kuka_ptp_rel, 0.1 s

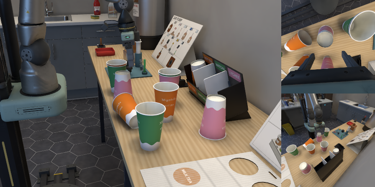R joints 30 2 16 126 0 45 0, 413 -91 184, 11 -2 -99, 23 97 0, 87. Torso joints 521. Camera 180 -1163 502, 23 89 -39, 97 -25 0

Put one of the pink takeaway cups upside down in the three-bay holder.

PTP_REL {A1 0.06, A2 -0.71, A3 -0.25, A4 0.85, A5 0.04, A6 1.14, A7 0.01}
